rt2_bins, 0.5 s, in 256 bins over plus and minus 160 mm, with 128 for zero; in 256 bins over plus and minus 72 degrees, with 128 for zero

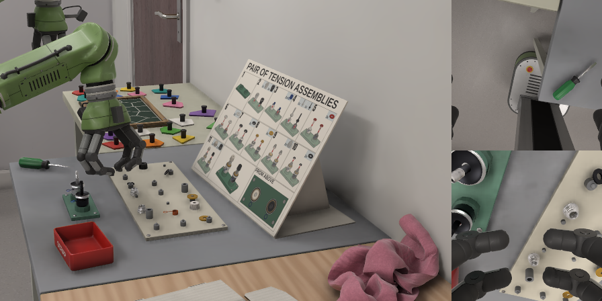R 455 -174 68, 11 -21 -97, 89 46 0, 26, tips 18 -21 131, 18 21 131, -18 21 130, -18 -21 130. L 369 198 201, 0 0 -100, 20 -98 0, 126, tips 18 74 147, 18 -74 147, -18 -74 147, -18 74 147. Base. Camera 261 -1535 587, 28 90 -32, 96 -29 2

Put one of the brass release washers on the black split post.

0 215 100 116 128 128 126 202 128 128 128 128 128 128 128 128 128 128 128 128 128 128 128 128 128 128 0 128 128 128 128 128 128 128 128 128 128 128 128 128 128 128
